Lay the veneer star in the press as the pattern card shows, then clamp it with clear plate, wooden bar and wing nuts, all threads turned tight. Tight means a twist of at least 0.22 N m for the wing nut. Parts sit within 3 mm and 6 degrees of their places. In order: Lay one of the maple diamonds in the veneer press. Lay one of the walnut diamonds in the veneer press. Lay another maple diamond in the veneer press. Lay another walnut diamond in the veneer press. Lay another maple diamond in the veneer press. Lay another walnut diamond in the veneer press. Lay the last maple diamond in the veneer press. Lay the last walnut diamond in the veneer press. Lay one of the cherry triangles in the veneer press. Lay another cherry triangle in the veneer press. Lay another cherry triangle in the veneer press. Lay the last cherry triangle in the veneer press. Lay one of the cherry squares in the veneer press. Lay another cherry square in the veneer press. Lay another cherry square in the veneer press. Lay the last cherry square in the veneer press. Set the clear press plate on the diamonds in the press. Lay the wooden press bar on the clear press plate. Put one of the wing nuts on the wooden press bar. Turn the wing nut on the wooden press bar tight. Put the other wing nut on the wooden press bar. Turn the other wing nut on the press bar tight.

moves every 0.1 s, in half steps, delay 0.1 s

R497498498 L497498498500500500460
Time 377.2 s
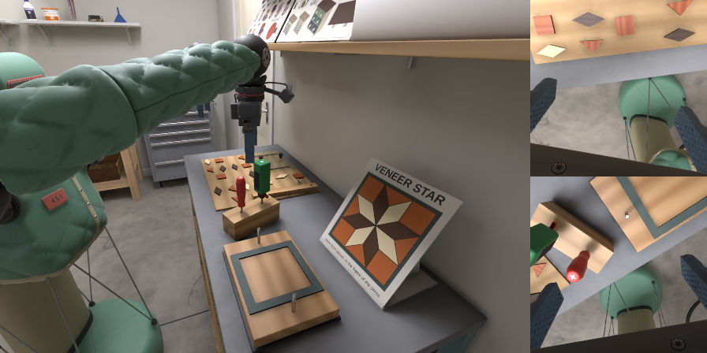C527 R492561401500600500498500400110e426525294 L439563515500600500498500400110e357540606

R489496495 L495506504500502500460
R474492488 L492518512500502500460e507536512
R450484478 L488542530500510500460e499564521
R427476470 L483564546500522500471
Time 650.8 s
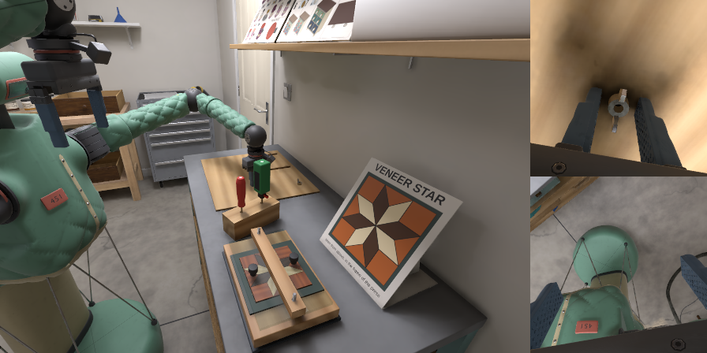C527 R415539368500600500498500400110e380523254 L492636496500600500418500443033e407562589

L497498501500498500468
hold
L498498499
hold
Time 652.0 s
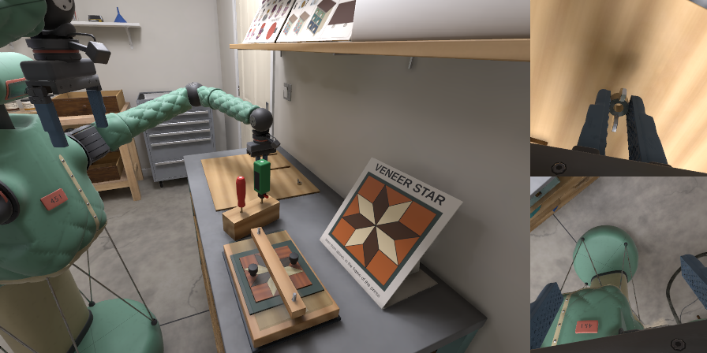C527 R414539368500600500497500400110e380523254 L499616489500600500411500455017e412554583

L574458429501522498500
L573462423501522498500
L568466420501522498500
L563470420498522499500e570494409
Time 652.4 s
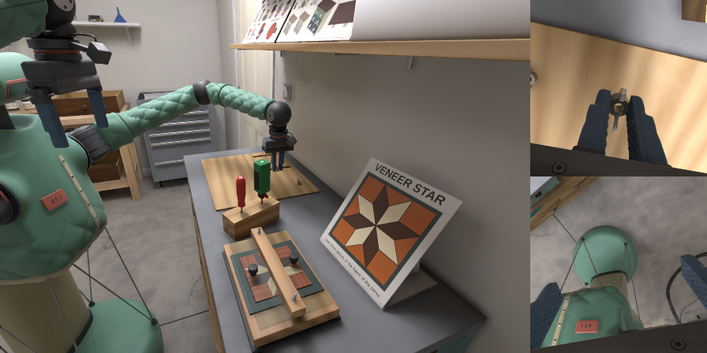C527 R415539368500600500498500400110e380523254 L515608474499600500405499470017e426549568

L560474415498522499500e565492406
L554474409499524497500e564494401
L545478403501524498500e560500399
L537482402501522498500e554502401
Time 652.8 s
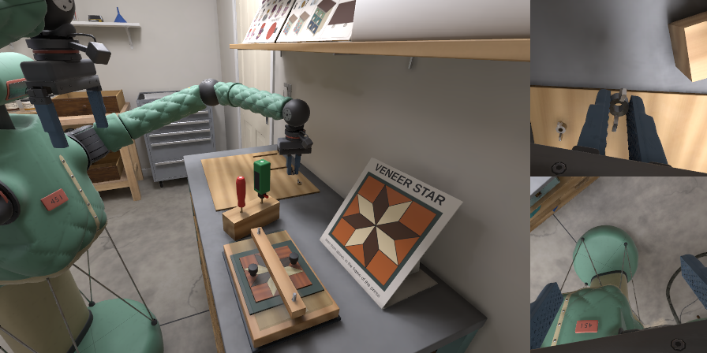C527 R415539368500600500498500400110e380523254 L527603456500600500401500487017e438546550

L525488397498522499500e550506404
L511494393498522499500e547510404
L499498395498522499500e541512410
L486502396501522498500e532508416
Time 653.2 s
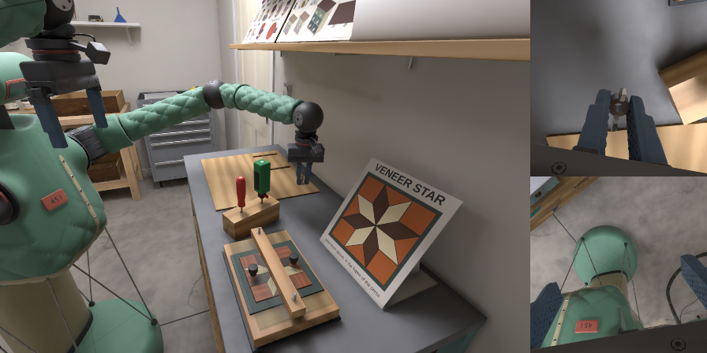C527 R415539367500600500498500400110e380523254 L532602433499600500400499503017e447545531

L472504399501522498500e528510423
L459506398498524499500e526514429
L447506409498522499500e520512444
L431506418498522499500e515508455
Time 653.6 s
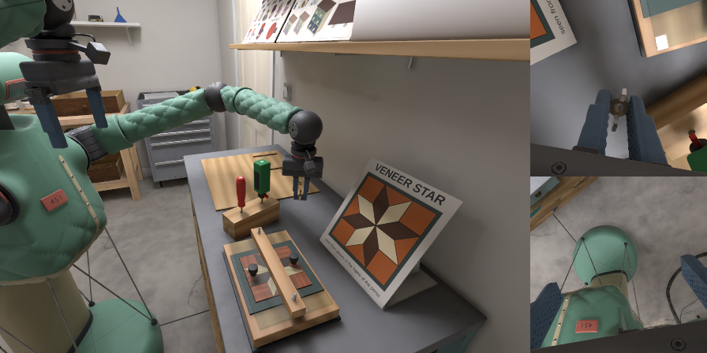C527 R415539367500600500498500400110e380522254 L526603412500600500402500519017e452545517

L417504433500522500500e509502468
L406502447499522502500e505502482
L403510459499522502500e504506491
L409522472499522502500e504512498
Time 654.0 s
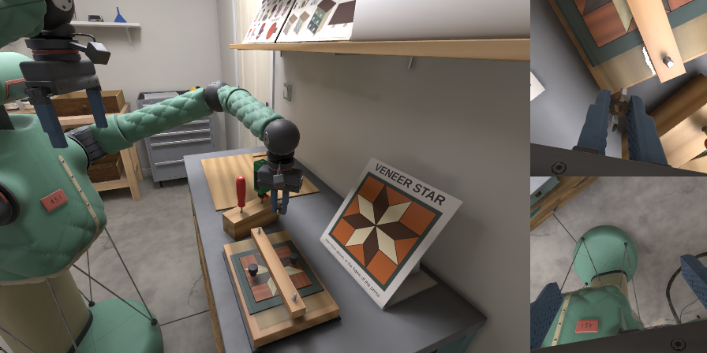C527 R414539368500600500498500400110e380522254 L509605398501600500406500535017e453544512

L430530483499518502500
L461534494
L487528499
L494514501500500500500
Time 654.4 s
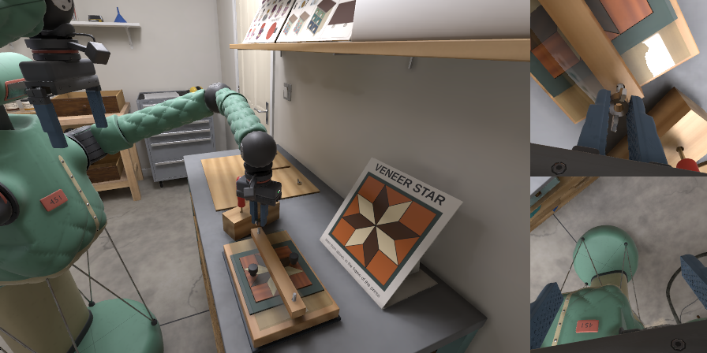C527 R415539368500600500498500400110e380522254 L497612394500600500410500544017e454547513

hold
hold
hold
L499496502
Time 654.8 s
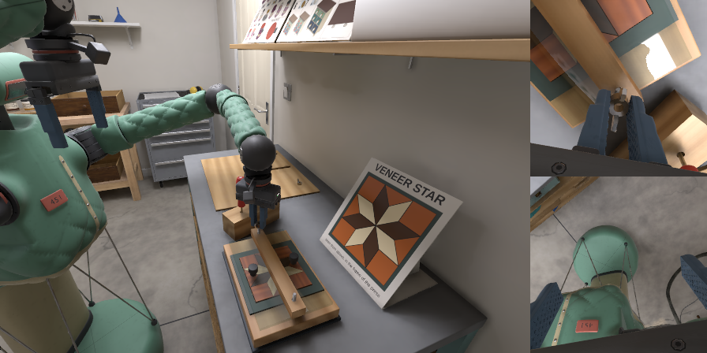C527 R414539368500600500498500400110e380522254 L496613394500600500410500544017e454547513

hold
L500498504
hold
hold
hold
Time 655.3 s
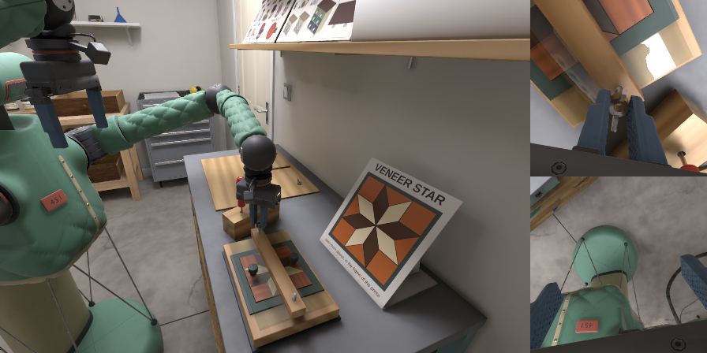C527 R415539368500600500498500400110e380522254 L497613395500600500410500544017e454547514

L498500503
L500506504
L501508503
L499508502
